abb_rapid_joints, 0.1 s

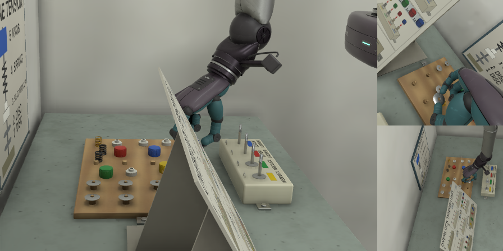R joints -10 53 -1 123 -24 -34 3, 452 117 77, 0 0 -100, 86 50 0, 10, tips 18 29 107, 18 63 108, 6 44 63, -10 42 57, -22 41 51. Torso joints 841. Base. Camera 511 1062 423, -4 -95 -30, -100 3 5
MoveAbsJ [-9.8,53.1,-1.1,123.2,-23.7,-34.2,3.3], vmax, fine, tool0;
g_MoveTo 9.9;
Set_thumb [17.9,29.0,106.6];
Set_index [17.8,63.5,108.0];
Set_middle [6.4,44.3,62.9];
Set_ring [-9.6,41.7,56.7];
Set_little [-21.7,41.4,51.4];
Set_torso [840.6];
Set_base [0.0,0.0,0.0];

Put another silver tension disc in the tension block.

MoveAbsJ [-4.6,52.0,-4.0,130.9,-29.8,-41.0,2.1], vmax, fine, tool0;
g_MoveTo 0.0;
Set_thumb [17.4,32.6,104.3];
Set_index [18.8,57.7,105.6];
Set_middle [6.4,44.5,62.6];
Set_ring [-10.6,42.7,55.7];
Set_little [-21.1,40.6,52.0];
Set_base [0.0,-0.1,0.0];
